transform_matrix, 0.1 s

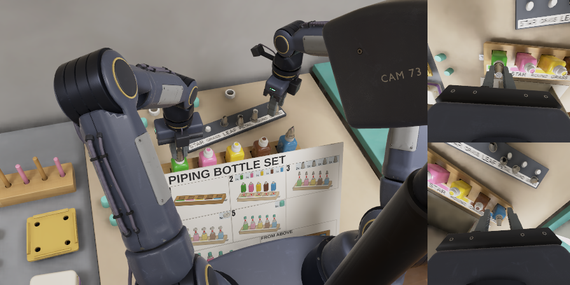R 532 -176 182, 0 0 -100, 65 -76 0, 38. L 479 107 130, 0 0 -100, 1 -100 0, 18. Base. Camera -133 235 951, 59 -21 -78, -28 -96 5
right matrix: 0.763 0.647 0.000 0.532 0.647 -0.763 -0.002 -0.176 -0.001 0.001 -1.000 0.182; gripper: 0.038
left matrix: 1.000 0.010 0.001 0.479 0.010 -1.000 -0.003 0.107 0.001 0.003 -1.000 0.130; gripper: 0.018
base: 0.000 0.000 0.000

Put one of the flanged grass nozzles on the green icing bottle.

left matrix: 1.000 0.010 0.001 0.478 0.010 -1.000 -0.004 0.106 0.001 0.004 -1.000 0.130; gripper: 0.031
